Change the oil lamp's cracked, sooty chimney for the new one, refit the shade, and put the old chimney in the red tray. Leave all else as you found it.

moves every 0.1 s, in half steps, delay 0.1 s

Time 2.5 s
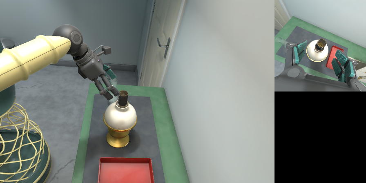C539 R493616394560579513521500402088e390584289

R522528505500502500493
R536550509
R545562510500500500493
R546564509
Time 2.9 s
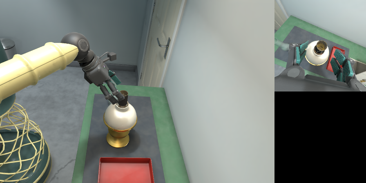C539 R500626395559580512520500402078e395585291

R540556508
R529540507
R519526505
R508512504
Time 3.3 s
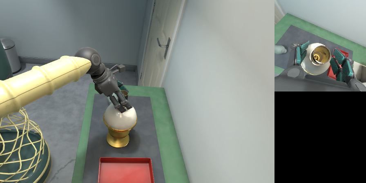C539 R507636396559580512520500402078e400587294

R503502503499500498503
R500498500499500498503
R498500501500500500466
R498500501
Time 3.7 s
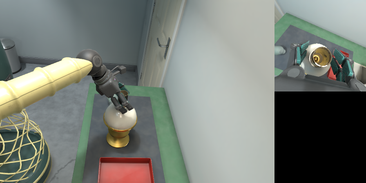C539 R507636396560579512520500402078e401587294

hold
hold
hold
hold
